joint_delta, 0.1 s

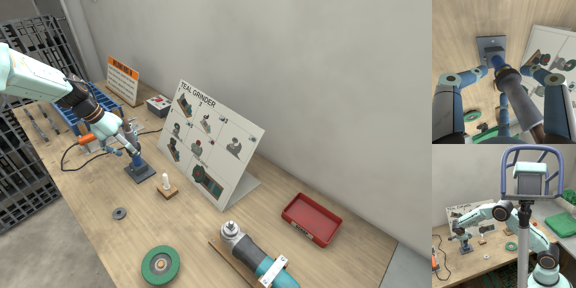R joints -45 40 83 -40 51 99, 485 357 128, 37 -20 -91, 79 -45 42, 65, tips 0 -40 146, 35 20 147, -35 20 146. Torso joints 249. Base. Camera 277 -270 664, 54 53 -66, 71 -70 1

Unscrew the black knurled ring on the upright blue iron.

R496568366555645645499t500500500i500500500m500501500 B500500500
